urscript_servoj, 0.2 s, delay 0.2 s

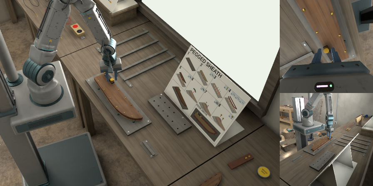R joints -30 31 -24 135 37 20 74, 405 54 870, 0 0 -100, -98 18 0, 33. Torso joints 553. Base. Camera 106 -1191 2190, 23 62 -75, 94 -35 -1
servoj([-0.5190, 0.5385, -0.4104, 2.3586, 0.6476, 0.3489, 1.2913])
rq_move(179)
set_torso([0.553])
set_base([0.000, 0.000, 0.0000])

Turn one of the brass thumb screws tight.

servoj([-0.3294, 0.5089, -0.1989, 2.3601, 0.3622, 0.2978, 0.6939])
set_base([0.000, 0.000, -0.0002])
